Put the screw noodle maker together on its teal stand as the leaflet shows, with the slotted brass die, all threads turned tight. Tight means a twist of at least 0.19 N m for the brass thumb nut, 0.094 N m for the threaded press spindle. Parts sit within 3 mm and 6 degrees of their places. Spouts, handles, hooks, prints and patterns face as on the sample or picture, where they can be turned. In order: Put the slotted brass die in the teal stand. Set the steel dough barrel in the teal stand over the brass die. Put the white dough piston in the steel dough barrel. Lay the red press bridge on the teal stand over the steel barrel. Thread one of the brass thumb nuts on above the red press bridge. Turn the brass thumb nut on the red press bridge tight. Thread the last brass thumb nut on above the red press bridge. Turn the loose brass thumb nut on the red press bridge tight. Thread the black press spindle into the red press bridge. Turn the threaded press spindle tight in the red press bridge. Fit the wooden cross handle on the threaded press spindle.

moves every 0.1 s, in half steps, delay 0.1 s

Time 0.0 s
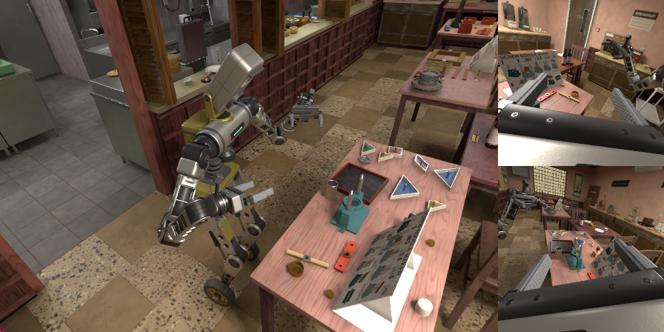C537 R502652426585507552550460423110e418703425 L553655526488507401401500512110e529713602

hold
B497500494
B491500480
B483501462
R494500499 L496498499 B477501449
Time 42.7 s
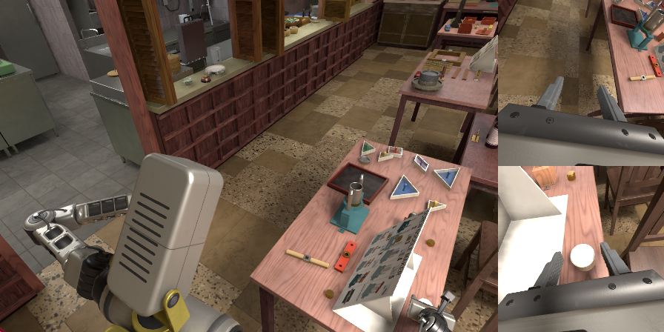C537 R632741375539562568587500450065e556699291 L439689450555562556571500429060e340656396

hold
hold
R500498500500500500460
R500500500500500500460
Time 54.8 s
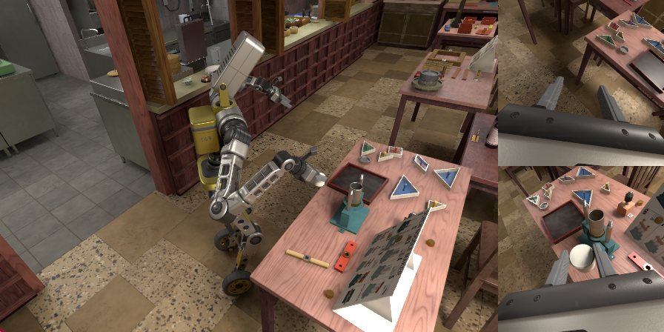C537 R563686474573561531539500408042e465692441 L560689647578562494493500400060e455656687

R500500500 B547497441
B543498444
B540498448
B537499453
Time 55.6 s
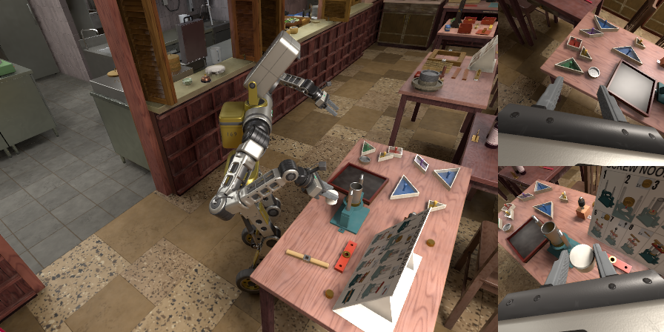C537 R569686449579561508510500401042e465692446 L616689615573562472464500407060e526656684

B520499474
R500500502 B517500479
B513500484
L500500502 B509500488
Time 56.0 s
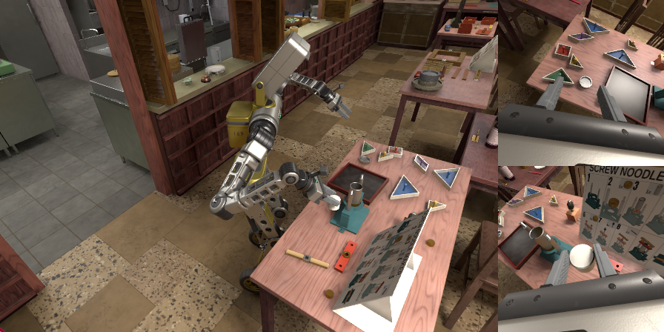C537 R569686443579561503504500400042e465692447 L627690605571562467458500409060e542656680

L498498502 B505500493
hold
hold
hold
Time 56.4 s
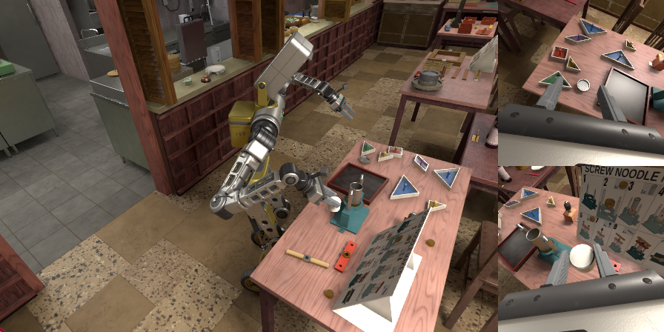C537 R569686442579561502502500400042e465692447 L628689604571562466457500410060e545656679

L500500500
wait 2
R511498515500496500500
R526498530500490500500
R541498548500484500500
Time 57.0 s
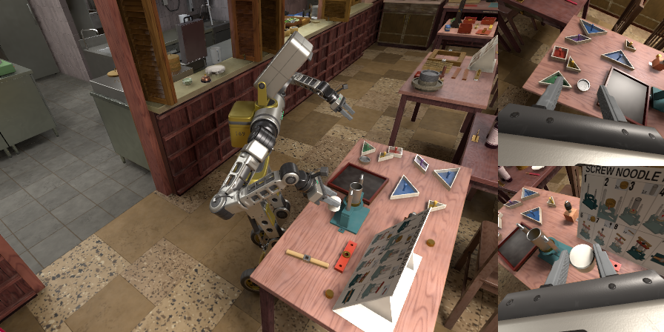C537 R570686444579561504505500400042e467690444 L628689604571562466457500410060e545656679

R552496560500476500500
R559496570500470500500
R560498572500468500500
R560500574500466500500e558424447
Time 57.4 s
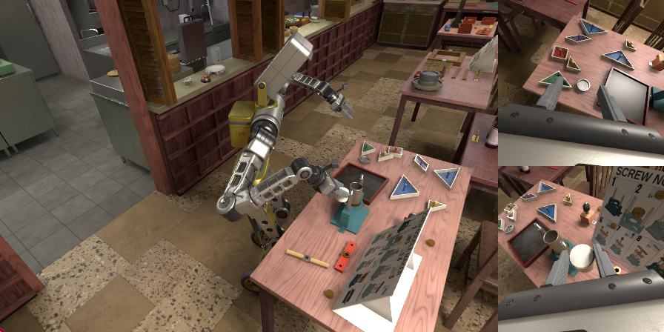C537 R584686460576562521526500404042e478681434 L628689604571562466457500410060e545656679

R560502574500466498500e562408452
R558506572500468498500
R555510567500470500500
R547520557500476500500
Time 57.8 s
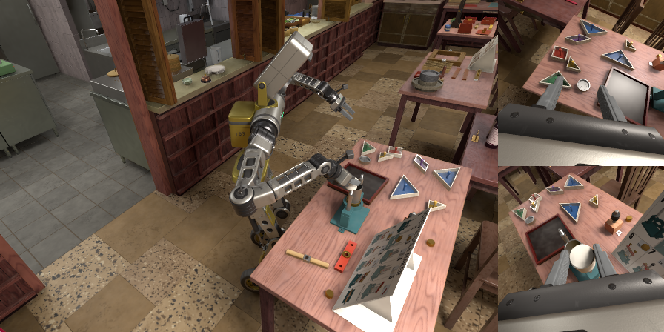C537 R595687474570562536546500411042e493657425 L628689604571562466457500410060e545656679

R537526545500484498500
R523528527500490498500
R510526512
R503516503
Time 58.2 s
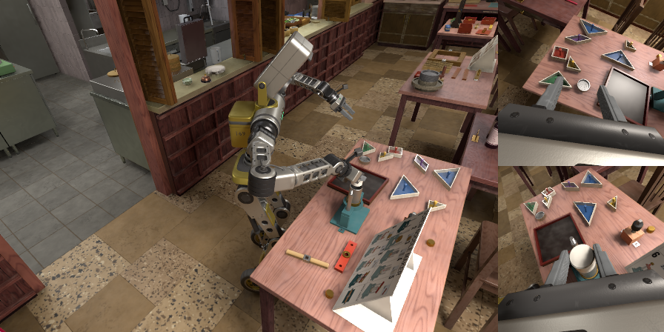C537 R602693482565562544556499417042e504644425 L628689604571562466457500410060e545656679

hold
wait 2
R500500500
R500504500
R500508500
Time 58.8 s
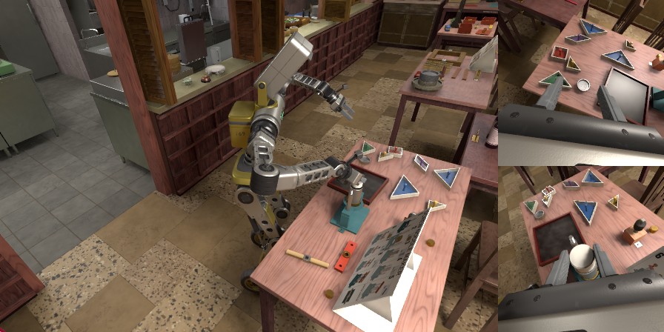C537 R602694482565562544556499417042e504643425 L628689604571562466457500410060e545656679

R500510500
R500508500
R500508500
R500510500
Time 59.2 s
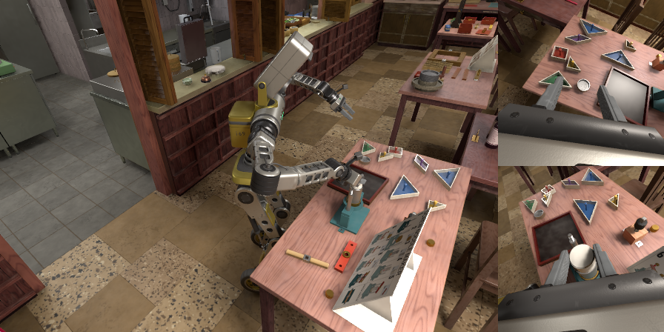C537 R602696482565562544556499417042e505643425 L628689604571562466457500410060e545656679

R500510500
R500510500
R500510500
R500510500
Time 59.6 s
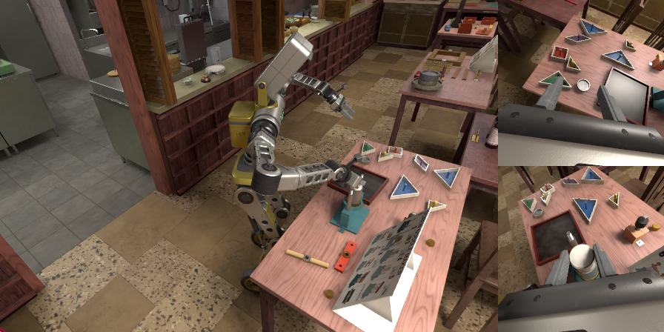C537 R602698482565562544556500417042e506643425 L628689604571562466457500410060e545656679

R500508500
R500508500
R500510500
R500510500
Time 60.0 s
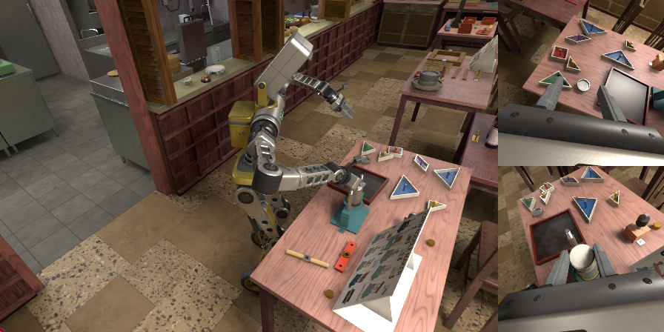C537 R602700482565562544556500417042e507643425 L628689604571562466457500410060e545656679

R500510500
hold
R500502500
R500500500
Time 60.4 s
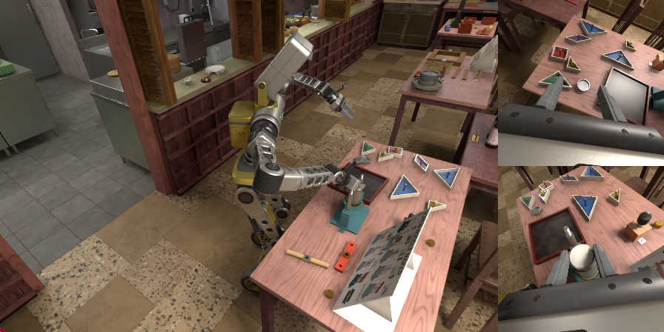C537 R602702482565562544556500417042e507643425 L628689604571562466457500410060e545656679

hold
hold
R500500500500500500510
hold
hold
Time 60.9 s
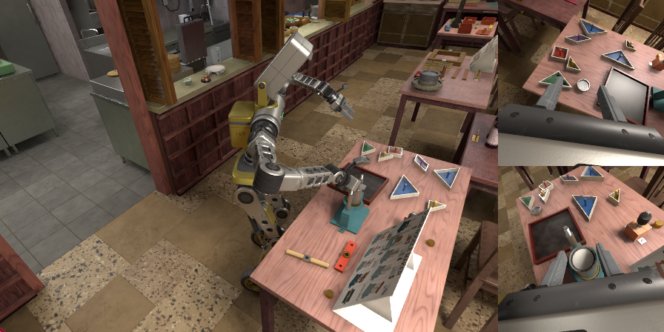C537 R602702482565562544556500417052e507643425 L628689604571562466457500410060e545656679

hold
hold
hold
R491482494 L501492484500502500500
R481464484500500500503 L504484464500504500500
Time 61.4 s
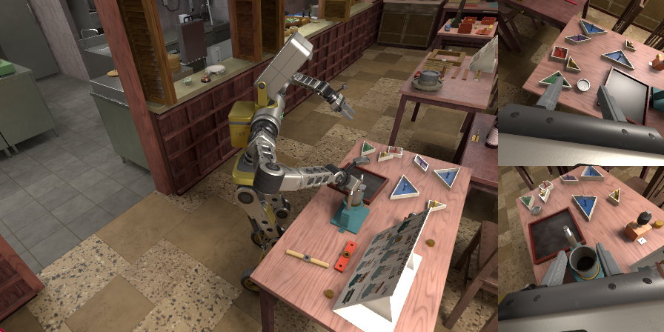C537 R601701482565562544556500417052e505644425 L629689603571562465456500410060e546657679

R463464463500498502500 L504474442500508500500
R446476445500494502500e406626510 L506468426500510500500
R435498433500488502500e406636527 L508462414502512502500
R431518422499486504500e422614538 L510460408502514502500
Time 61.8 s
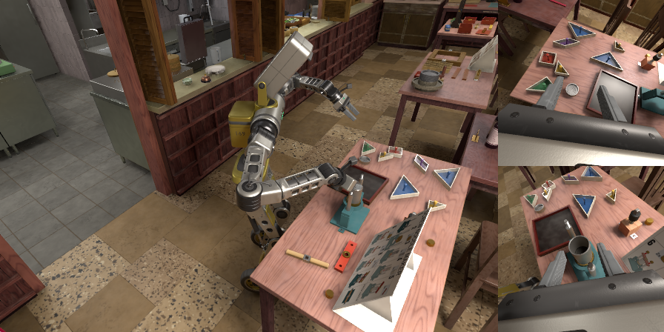C537 R591696471563562546559500420055e487667427 L630682587567562461450500414060e561665672

R436534417499486504500e443580539 L508460406502516500500
R447544415497486503500 L508460408500516500500
R461556414497484503500 L508460408500516500500
R475566415497484503500 L508460408500516502500
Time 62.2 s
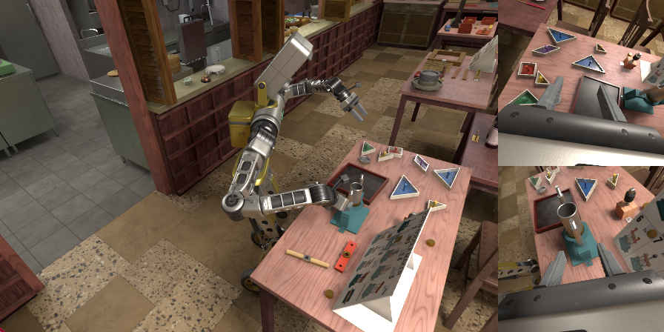C537 R579704453556564553568500427055e478680434 L632673567562563453440500420060e579668656

R487572417497484503500 L508460408502516502500
R495576421495484503500 L507462411502514500500
R501580427495486503500 L507466422500512500500e539478433
R505582431495486503500 L507470432500510500500e531476443
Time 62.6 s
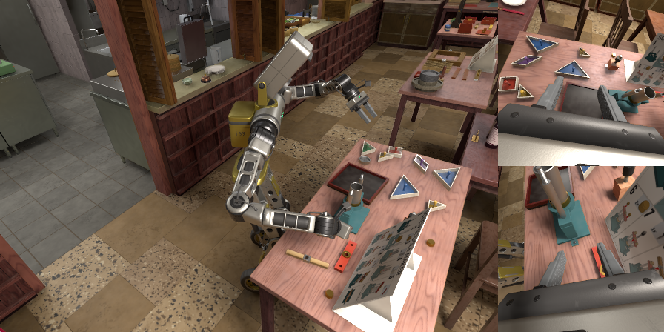C537 R578721436548566558576501436055e484678431 L633665548556564448431500427060e591664639

R507578440495490503500 L506476446500506500500
R508574455498492502500 L505482460500504500500
R509560477498494502500 L502488480
R509548496 L499496494498502500500
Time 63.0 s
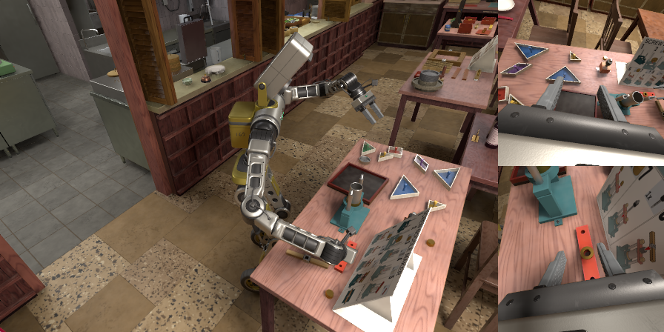C537 R579737426543568560581501441055e496684430 L634661538554565446429500430060e595661631

R506526501
L500500502
R500500498
hold
R502502500
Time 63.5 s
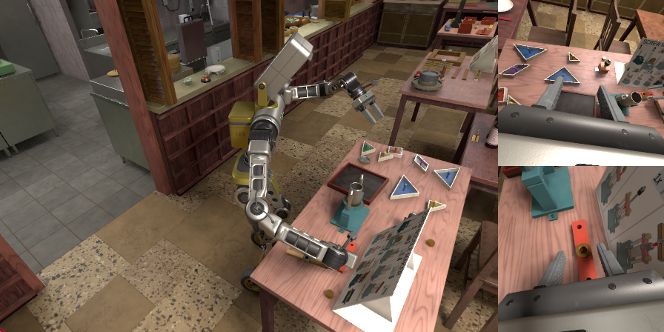C537 R580740426543568559581501441055e497686431 L634661539553564445428500430060e595661631

R505512505
R508524510
R510530512
R511532515
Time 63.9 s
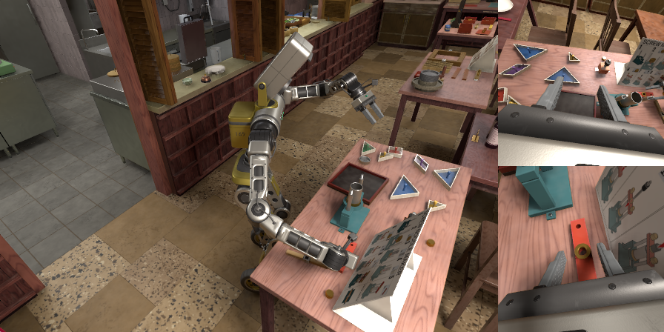C537 R582744428543568559581501441055e499689432 L634661539553564445428500430060e595661631

R508528512
R507520508
R503512505
hold
